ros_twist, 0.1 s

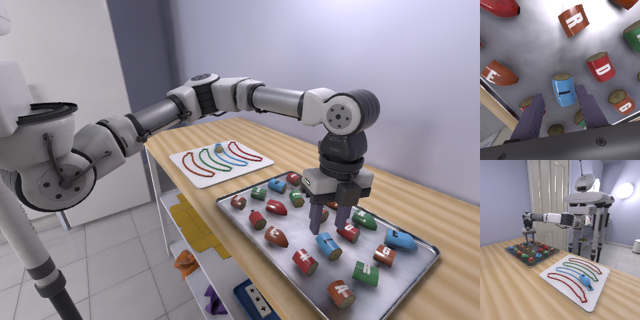R 656 -257 68, 0 1 -100, 93 -36 0, 44. Base. Camera 326 -458 379, 49 76 -43, 84 -55 -2

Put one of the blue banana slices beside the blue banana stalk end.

twist: {linear: {x: -0.005, y: -0.009, z: -0.011}, angular: {x: 0.00, y: 0.00, z: 0.00}}
gripper: {position: 0.044}
cmd_vel: {linear: {x: 0.000, y: 0.000}, angular: {z: 0.00}}
